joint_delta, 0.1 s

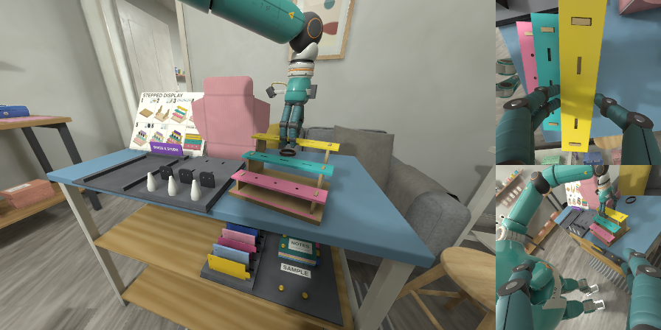R joints 70 62 -13 111 125 -82 97, 381 -94 412, -8 83 -55, 88 -20 -43, 126, tips 0 -75 146, 12 74 147, -12 74 147. L joints 104 61 -99 72 -70 76 44, 570 300 139, -2 0 -100, 96 27 -2, 46, tips 0 31 145, 12 -33 147, -12 -33 147. Torso joints 467. Base. Head 46 23. Camera 172 66 252, 64 66 -40, 72 -70 0

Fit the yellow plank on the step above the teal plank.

R501500500500500500501500 L500500500501500499501505t500503500i500497500m500497500
